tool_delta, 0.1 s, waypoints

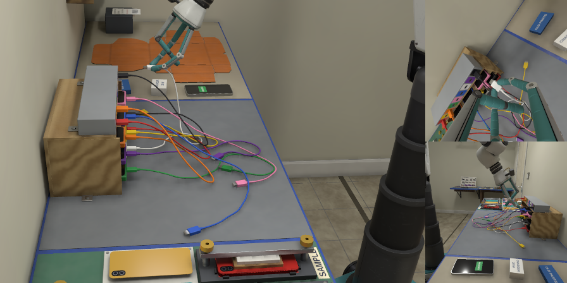R -131 554 1342, -56 82 -15, 79 58 21, 39, tips 0 53 154, 13 2 198, -12 2 198. Base. Camera 1596, 3 50 86, 100 -5 0

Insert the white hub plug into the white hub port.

R425487499500499499485t500500500i484499495m516499494 B501500500
